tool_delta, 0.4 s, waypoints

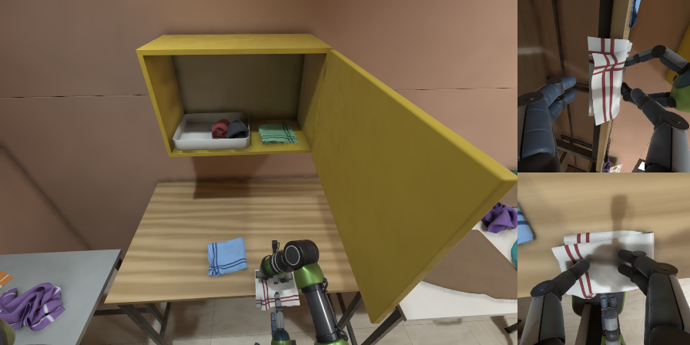R 54 776 375, 4 98 20, 100 -5 3, 40, tips 0 -29 145, 12 28 147, -12 28 147. L 59 807 289, -4 25 97, -1 -97 25, 79, tips 0 49 146, 12 -47 147, -12 -47 147. Base. Head 7 39. Camera 1576, 0 63 78, 100 0 0

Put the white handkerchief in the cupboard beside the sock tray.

R499500502500500500501t500500501i500500500m500500500 L501502520496500500501t500500500i500499500 B500500500
